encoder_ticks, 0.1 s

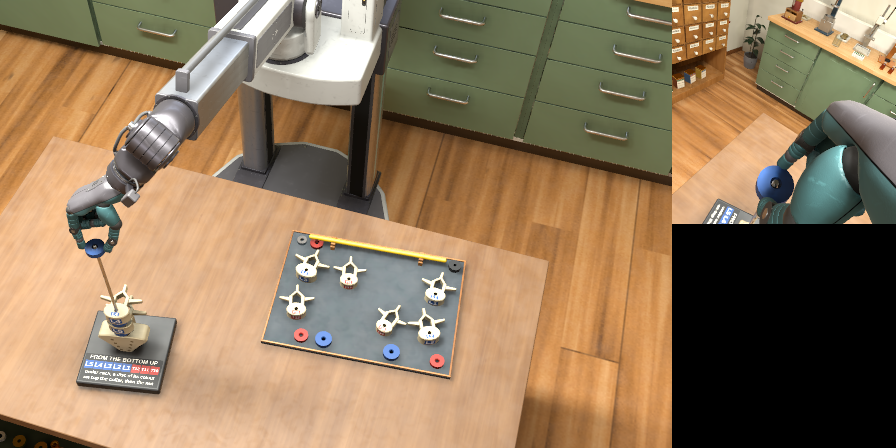R joints -3 110 264 -34 -85 83, 851 -62 376, 33 6 -94, 19 -98 0, 13, tips 16 23 122, 16 69 123, 7 33 75, -8 30 69, -17 31 61. Torso joints 630. Base. Camera 1570 564 1615, -58 -15 -80, -29 96 3
2019,3295,264,1662,1076,2997,13,16,23,122,16,69,123,7,33,75,-8,30,69,-17,31,61,630,0,0,2048

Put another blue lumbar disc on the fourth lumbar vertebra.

2019,3274,257,1661,1093,3009,0,16,30,121,16,64,122,7,33,76,-8,30,67,-16,31,62,629,0,0,2048
